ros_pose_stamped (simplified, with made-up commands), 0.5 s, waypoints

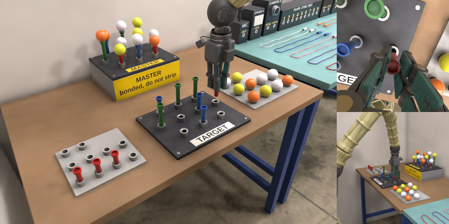R 633 -226 94, 0 0 -100, -29 -96 0, 17. Camera 257 476 514, 54 -63 -56, -78 -63 -4
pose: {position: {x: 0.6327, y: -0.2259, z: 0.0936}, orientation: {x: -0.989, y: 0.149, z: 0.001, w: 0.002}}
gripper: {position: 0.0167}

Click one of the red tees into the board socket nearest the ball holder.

pose: {position: {x: 0.6332, y: -0.2257, z: 0.0888}, orientation: {x: -0.989, y: 0.149, z: -0.001, w: 0.001}}
gripper: {position: 0.0000}
